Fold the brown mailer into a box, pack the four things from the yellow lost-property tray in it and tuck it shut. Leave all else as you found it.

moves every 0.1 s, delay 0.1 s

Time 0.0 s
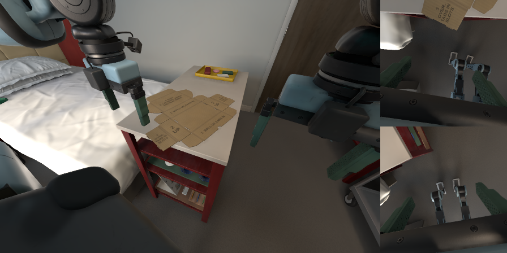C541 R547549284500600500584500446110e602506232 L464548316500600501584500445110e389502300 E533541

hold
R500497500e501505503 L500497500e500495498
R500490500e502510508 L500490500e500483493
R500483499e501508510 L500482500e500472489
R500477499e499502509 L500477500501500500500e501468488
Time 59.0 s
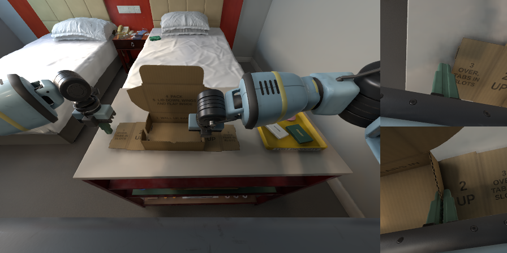C551 R515607327498594534600502500002e590535297 L421608328500600499600500500000e374548267 E500552

L509505500
L509502500
hold
hold
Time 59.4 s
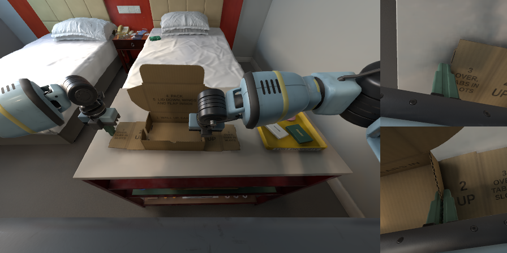C551 R515607327498594534600502500002e590535297 L424610328500600500600500500000e375550268 E500552

hold
L503492500
L504484500
L508476500
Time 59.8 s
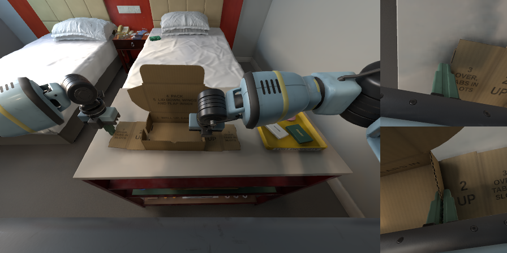C551 R515607327498594534600502500002e590535297 L424608328500600500600500500000e376550268 E500552

L512470500e503486506
L517469501
L521473500
L523481500500500499500
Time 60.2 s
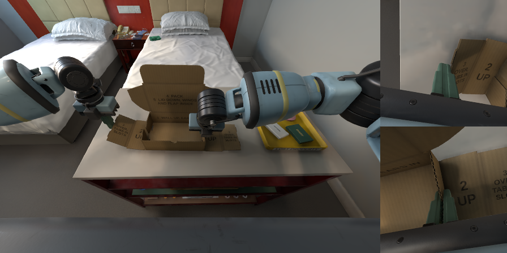C551 R515606327499594534600502499002e590535297 L429596328500600500600500500000e377545270 E500552

L522488500
L520498500
L517506500500500499500
L516509500500500494500
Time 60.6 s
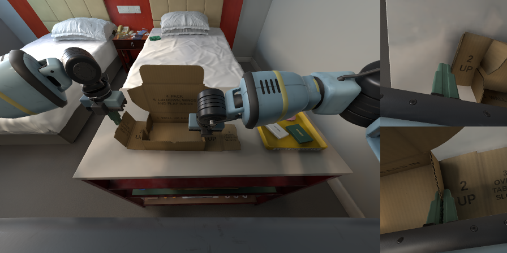C551 R515607327499594534600501499002e590535297 L438592328500600500600500500000e381544275 E500552

L514511500500500489500
L507520500500499488500
L500531500501499491500
L496534500501500498500
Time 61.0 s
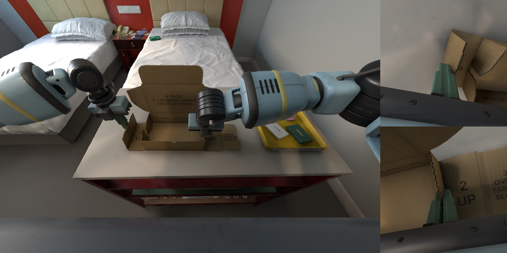C551 R515606327499594534600501500002e590535297 L442599328514599500599486500000e380548274 E500552

L496530500500500505500e503507502
R499501500500500501500 L500516500
R499502501500500500500 L503501500500500502500
R499503500 L504493500
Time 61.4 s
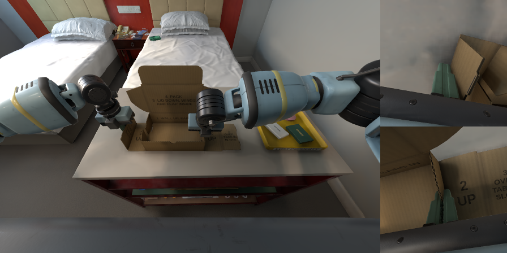C551 R515607327499594534600501500002e589535297 L441609328511599500599489500000e380551273 E500552

R499503499500500499500 L505489500
L509485500
R500502500 L513481500
L518481500500501498500
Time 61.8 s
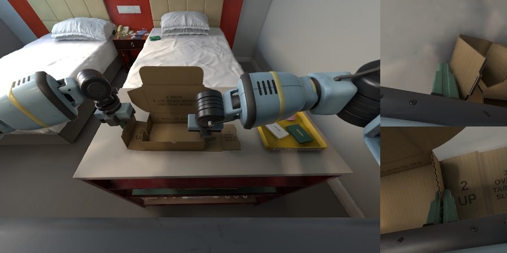C551 R515607327500594535600500500003e589535297 L443604328510600500600490501000e381550274 E500552

L521483500500501496500
L524489500500500493500
L527494500500500489500
L528501499500500483500
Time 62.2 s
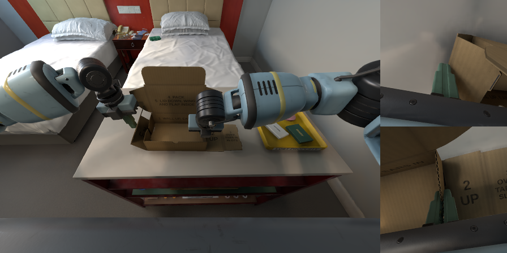C551 R515607327500594534600500500004e589535297 L451596329517599501599483501000e383548277 E500552

L524506499500501478500
L504511499499501473500e480517475
L483514499498500469500
L475510499499500470500
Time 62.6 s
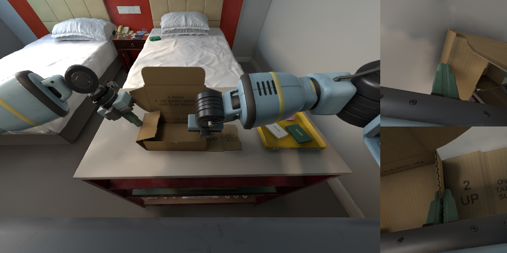C551 R515608327500594534600500500003e589536298 L455595329550586500586450499000e379553272 E500552

L479502499500500474500
L488497500501499484500
L495498501
hold
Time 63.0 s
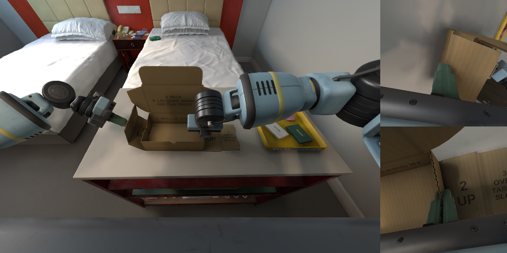C551 R515607327500594534600500500003e589535297 L448596328574567500567426500000e371559259 E500552

hold
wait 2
L500500500500500500540
L500500500500500500540
L500500500500500500540
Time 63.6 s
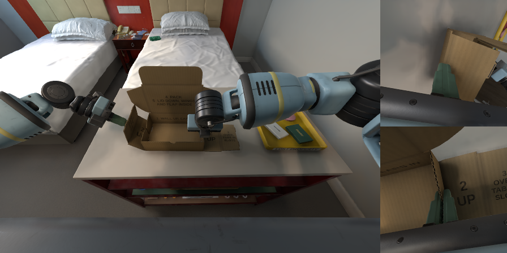C551 R515607327500594534600500500002e589535297 L448596328575567501567425500003e371559259 E500552

L500500500500500500533
hold
hold
L506502501
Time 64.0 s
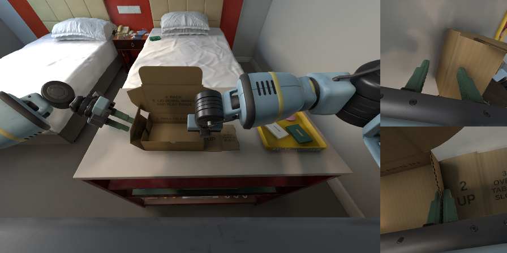C551 R515607327500594534600500500002e589535297 L447596328575567501567425500050e371559259 E500552

L516504502500501500500
L522502502499501502500
L521495501500501504500
L520492500500501510500
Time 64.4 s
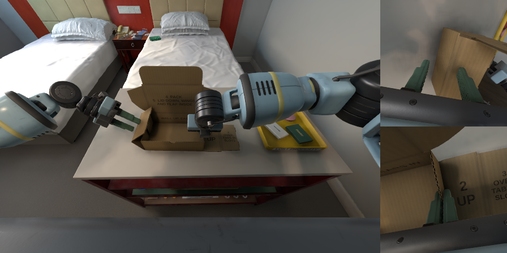C551 R515607327500594534600500500002e589535298 L453596329574567500567426499051e373560262 E500552

L521492500500500517500e513484523
L522496500503499525500e518480528
L520501500507499532500e525478533
L516506500513497534500e526479530
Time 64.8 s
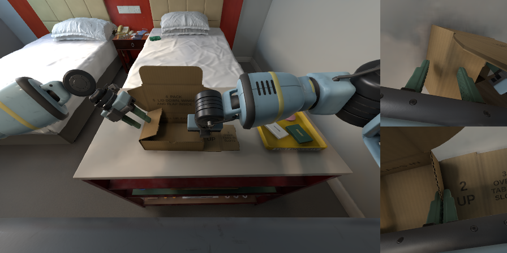C551 R515607327500594534600500500002e589535298 L462593329555584501584445498050e379554271 E500552

L509510500519496532500
L503512500523495526500
L500514500524495519500
L499514501523496511500
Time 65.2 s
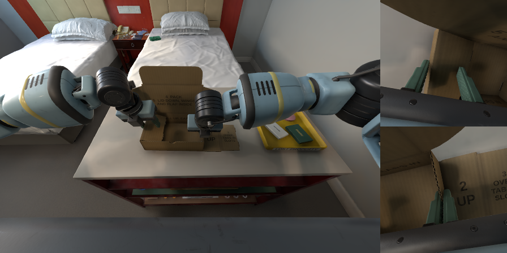C551 R515608327500594534600500500002e588535298 L466597329511595528599489496050e389548282 E500552

L498515501521498505500
L498511500516499501500
L498506499507500500500
hold
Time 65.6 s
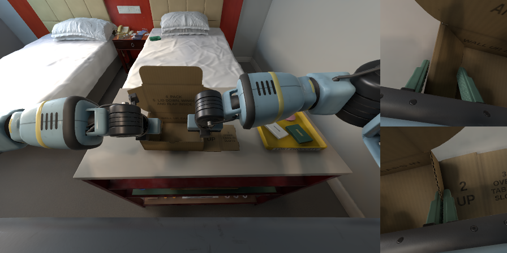C551 R515607327500594534600500500002e589535298 L466602329501584555600500499051e390552282 E500552

hold
hold
L490507500499500500460e493498495
L483511500499500500460
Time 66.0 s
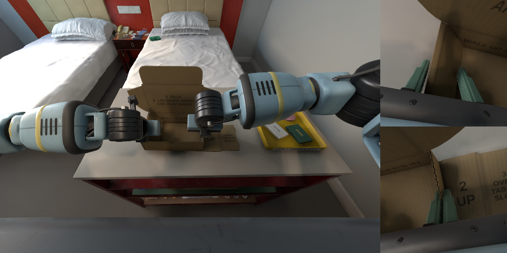C551 R515607327500594534600500500002e589535298 L466602329501581558600499499051e390552282 E500552

L486507501500500500467
hold
hold
hold
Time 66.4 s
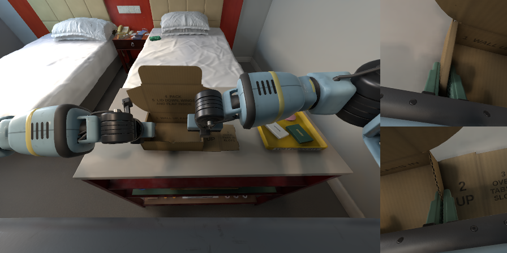C551 R515607327500594534600500500002e589535298 L462604329502581558600498499010e385552278 E500552

hold
hold
L500506501
L500510501
L499513500
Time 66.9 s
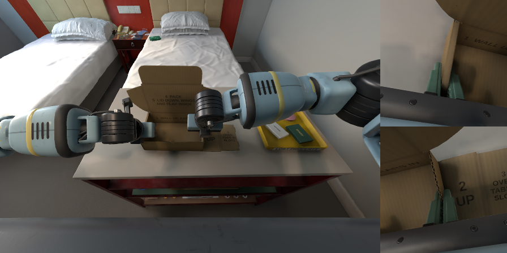C551 R515607327500594534600500500002e589535298 L462604329502581558600499498010e386552278 E500552

L499516500
L500516500
hold
L499506501
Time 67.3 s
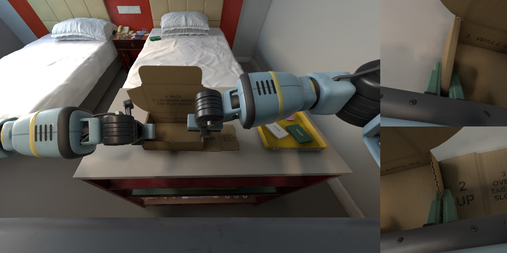C551 R515607327500594534600500500002e589535298 L461606329502581558600499498010e386553279 E500552

L499502501
hold
L500501501
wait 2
L500501501499499500505
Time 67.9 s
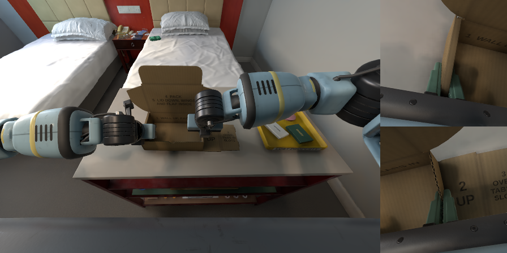C551 R515607327500594534600500500002e589535297 L461606328502581558600499498010e386553278 E500552

hold
hold
hold
L500504500
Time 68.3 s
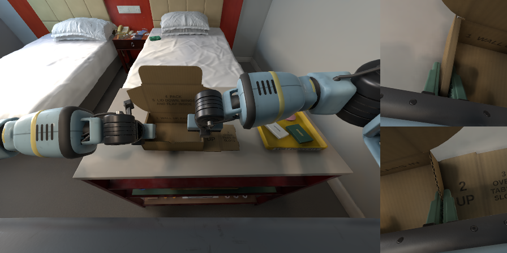C551 R515607327500594534600500500002e589535297 L461606329501582557600499499015e386553278 E500552

L500511500
L499516500
L498520500500500501500
L498522500
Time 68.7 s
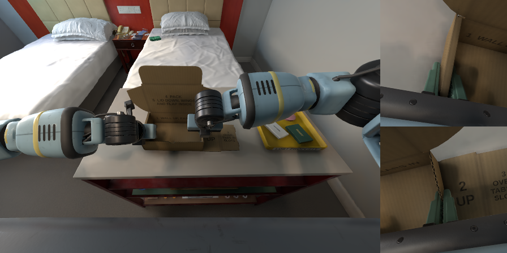C551 R515607327500594534600500500002e588535298 L462607329502582557600499499015e386554279 E500552

hold
L498516501
L498506502e500500500
L498501502
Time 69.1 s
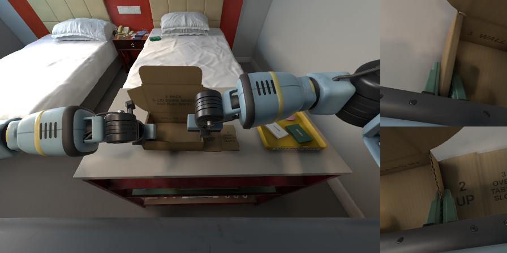C551 R515607327500594534600500500002e588535298 L462608329501584555600499499015e386554279 E500552

L499500502
hold
hold
hold
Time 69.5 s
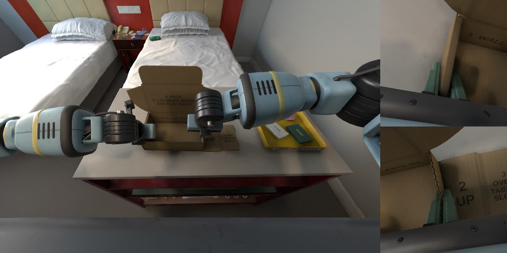C551 R515607327500594534600500500002e589535298 L461607329501583556600500499015e386553279 E500552

R500502501500500500520 L500503501501500500493
hold
hold
hold
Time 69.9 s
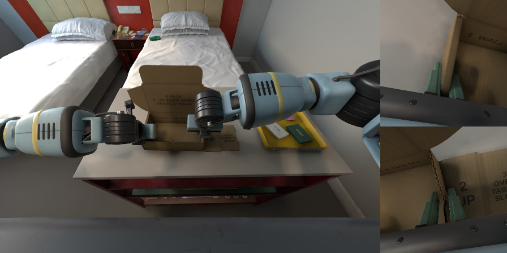C551 R515608327500594534600500500022e589535298 L462607329501582557600500499010e386553279 E500552

R500492500496500500500 L499503500501500500497
R500477500488501500500
R500468501484501500500
R500467502483500501500
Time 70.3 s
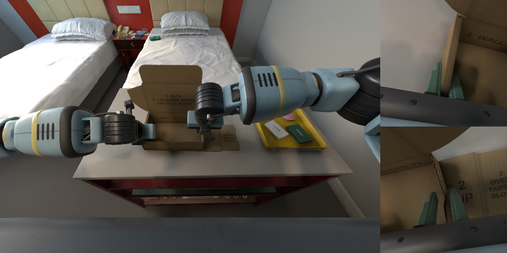C551 R515603327501596527600500499022e589533297 L461607329501582557600499499009e386553279 E500552

R499475502487500501500
R499489501494500500500e497494500
Re498496500
R500501500500500500500
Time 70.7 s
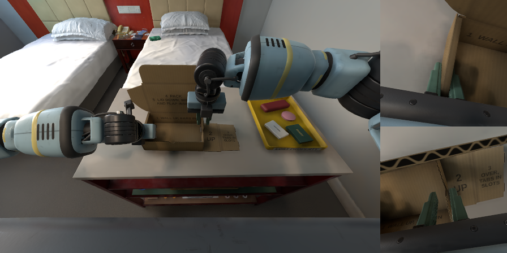C551 R515593328500600509600500499022e587529297 L461607329501582557600499499009e386553279 E500552

hold
R513502500499500500478
R536503499498500500500
R552506499497501500500
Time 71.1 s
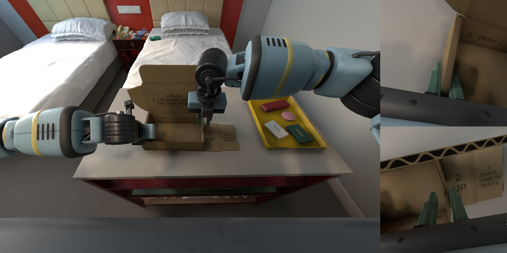C551 R517593328500600508600500499016e589529297 L462607329501582557600499499009e386553279 E500552

R555510499497501500500
R554514498496500500500e540505480
R554515498496500500500
R546521499497500500500 L500501501501500499500
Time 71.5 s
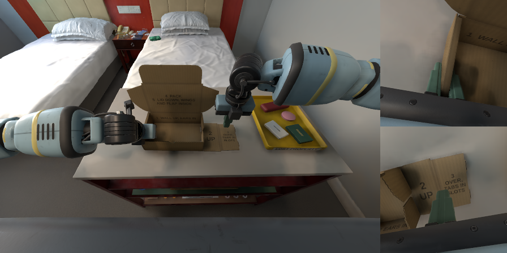C551 R537596327500600504600500498000e608532289 L461607329501582557600499499009e386553278 E500552

R532535499 L500496501501500497500
R516534500499501499500 L499494501501500496500
R501521501 L499496500
R493509501500500500500
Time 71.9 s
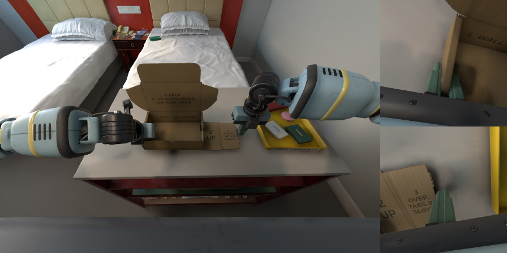C551 R555610327500600500600500498000e617539283 L461606329504582557600496499009e384553277 E500552

R491504500
R493501500
hold
hold
